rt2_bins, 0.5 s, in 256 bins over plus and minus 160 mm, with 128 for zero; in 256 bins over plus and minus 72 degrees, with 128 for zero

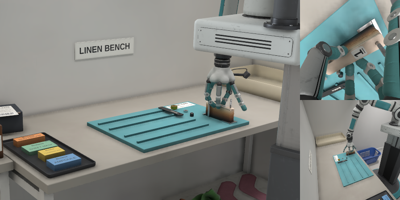R 402 -370 73, 0 0 -100, 21 98 0, 22, tips 0 -20 146, 98 -32 142, 11 15 146, -11 15 146, -89 -29 145. Camera -512 1264 596, 59 -77 -27, -79 -61 3

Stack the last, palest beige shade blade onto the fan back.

0 128 127 131 128 128 128 212 128 119 131 125 129 130 129 133 130 126 134 130 128 128 128
